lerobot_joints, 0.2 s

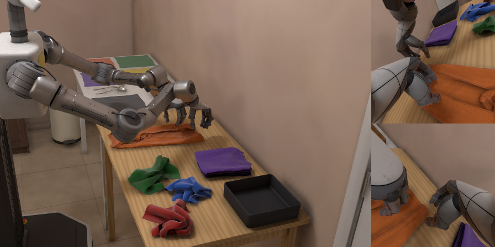R joints 59 21 -49 74 40 -68 30, 785 -27 862, -4 -2 -100, 91 41 -4, 38, tips 14 24 134, 25 78 135, 7 78 136, -11 79 131. L joints 48 32 -48 99 47 -70 20, 682 60 851, -4 2 -100, -75 66 4, 37, tips 14 -24 134, 25 -77 135, 7 -77 135, -12 -78 132. Torso joints 698. Base. Camera 280 -1733 1747, 23 87 -44, 97 -23 4
{"right_j1.pos": 58.6, "right_j2.pos": 20.6, "right_j3.pos": -48.8, "right_j4.pos": 73.9, "right_j5.pos": 39.8, "right_j6.pos": -67.8, "right_j7.pos": 30.1, "right_grip.pos": 37, "right_thumb_x.pos": 14.2, "right_thumb_y.pos": 23.8, "right_thumb_z.pos": 134.1, "right_index_x.pos": 24.7, "right_index_y.pos": 78.4, "right_index_z.pos": 135.4, "right_middle_x.pos": 6.8, "right_middle_y.pos": 78.3, "right_middle_z.pos": 135.5, "right_ring_x.pos": -11.5, "right_ring_y.pos": 79.0, "right_ring_z.pos": 131.3, "left_j1.pos": 48.0, "left_j2.pos": 31.9, "left_j3.pos": -47.6, "left_j4.pos": 99.2, "left_j5.pos": 46.8, "left_j6.pos": -70.5, "left_j7.pos": 20.4, "left_grip.pos": 35, "left_thumb_x.pos": 14.3, "left_thumb_y.pos": -24.4, "left_thumb_z.pos": 134.0, "left_index_x.pos": 24.9, "left_index_y.pos": -77.2, "left_index_z.pos": 135.2, "left_middle_x.pos": 6.8, "left_middle_y.pos": -77.5, "left_middle_z.pos": 135.3, "left_ring_x.pos": -11.6, "left_ring_y.pos": -78.0, "left_ring_z.pos": 131.7, "t1.pos": 698.4, "forward.pos": 0.0, "left.pos": 0.0, "turn_left.pos": 0.0}

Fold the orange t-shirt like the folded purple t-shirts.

{"right_j1.pos": 58.9, "right_j2.pos": 19.5, "right_j3.pos": -49.2, "right_j4.pos": 72.2, "right_j5.pos": 39.0, "right_j6.pos": -67.2, "right_j7.pos": 31.0, "right_grip.pos": 37, "right_thumb_x.pos": 14.3, "right_thumb_y.pos": 23.5, "right_thumb_z.pos": 134.1, "right_index_x.pos": 24.7, "right_index_y.pos": 78.5, "right_index_z.pos": 135.4, "right_middle_x.pos": 6.8, "right_middle_y.pos": 78.4, "right_middle_z.pos": 135.5, "right_ring_x.pos": -11.5, "right_ring_y.pos": 79.1, "right_ring_z.pos": 131.3, "left_j1.pos": 49.0, "left_j2.pos": 30.5, "left_j3.pos": -47.1, "left_j4.pos": 94.1, "left_j5.pos": 44.0, "left_j6.pos": -70.0, "left_j7.pos": 23.3, "left_grip.pos": 37, "left_thumb_x.pos": 14.3, "left_thumb_y.pos": -23.4, "left_thumb_z.pos": 134.0, "left_index_x.pos": 24.9, "left_index_y.pos": -77.7, "left_index_z.pos": 135.2, "left_middle_x.pos": 6.8, "left_middle_y.pos": -78.5, "left_middle_z.pos": 135.3, "left_ring_x.pos": -11.6, "left_ring_y.pos": -79.0, "left_ring_z.pos": 131.7, "t1.pos": 698.4, "forward.pos": 0.0, "left.pos": 0.0, "turn_left.pos": 0.0}
